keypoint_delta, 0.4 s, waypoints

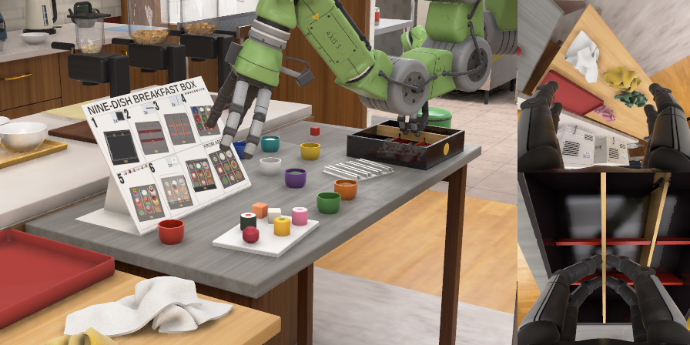R 437 582 2395, 0 100 0, -58 0 -82, 0, tips 19 -7 146, 18 8 146, -18 7 145, -18 -7 145. L -46 319 1292, -37 93 -7, 18 0 -98, 126, tips 18 74 147, 18 -74 147, -18 -74 147, -18 74 147. Base. Camera 642, 0 28 96, 100 0 0

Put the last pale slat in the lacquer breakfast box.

R500503501503500504498500497t500524486i500465477m500468478r500532478 L500500499500500501500500501 B500500500
